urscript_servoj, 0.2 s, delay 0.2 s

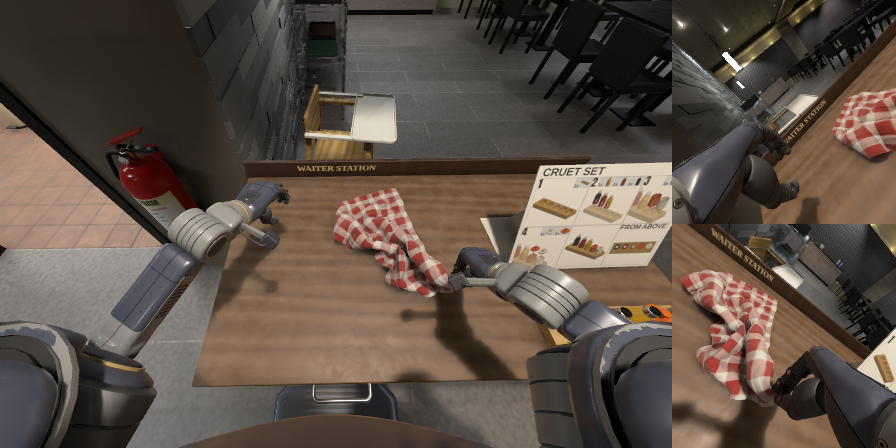R joints 105 74 -119 134 29 -56 52, 335 -292 908, 0 0 -100, 100 -9 0, 0, tips 14 39 124, 24 47 125, 6 48 124, -10 43 56, -22 42 51. L joints -106 -40 89 122 24 -56 21, 489 145 977, 37 -13 -92, -86 31 -40, 38, tips 15 -20 124, 24 -73 125, 6 -73 125, -10 -40 66, -21 -39 60. Torso joints 602. Base. Head 0 54. Camera 104 0 1453, 58 0 -81, 0 -100 0
servoj([1.8330, 1.2832, -2.0847, 2.3430, 0.5061, -0.9757, 0.9079]) # right
rq_move(255) # right
set_thumb([0.014, 0.039, 0.124]) # right
set_index([0.024, 0.047, 0.125]) # right
set_middle([0.006, 0.048, 0.124]) # right
set_ring([-0.010, 0.043, 0.056]) # right
set_little([-0.022, 0.042, 0.051]) # right
servoj([-1.8569, -0.6918, 1.5549, 2.1221, 0.4185, -0.9767, 0.3626]) # left
rq_move(154) # left
set_thumb([0.015, -0.020, 0.124]) # left
set_index([0.024, -0.073, 0.125]) # left
set_middle([0.006, -0.073, 0.125]) # left
set_ring([-0.010, -0.040, 0.066]) # left
set_little([-0.021, -0.039, 0.060]) # left
set_torso([0.602])
set_base([0.000, 0.000, 0.0000])
set_head([0.0001, 0.9492])

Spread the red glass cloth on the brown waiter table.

servoj([1.7531, 1.2372, -2.0740, 2.3429, 0.4772, -1.0248, 0.9219]) # right
set_thumb([0.019, 0.069, 0.109]) # right
set_index([0.018, 0.033, 0.118]) # right
set_middle([0.005, 0.035, 0.116]) # right
set_little([-0.021, 0.042, 0.051]) # right
servoj([-1.8557, -0.6919, 1.5544, 2.1226, 0.4189, -0.9765, 0.3622]) # left
rq_move(153) # left
set_ring([-0.010, -0.041, 0.065]) # left
set_base([0.002, -0.006, -0.0361])
